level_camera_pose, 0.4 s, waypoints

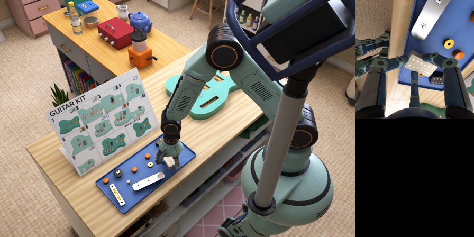R -15 1056 726, -1 100 0, -50 0 87, 36, tips 0 -23 145, 24 13 146, -24 13 146. Base. Camera 1105, 1 74 68, 100 -1 0
R496764431499600500450500587036t500500500i500500500m500500500 B500500500

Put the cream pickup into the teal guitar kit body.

R501750442499600500449499586021t500517492i476488488m523487487
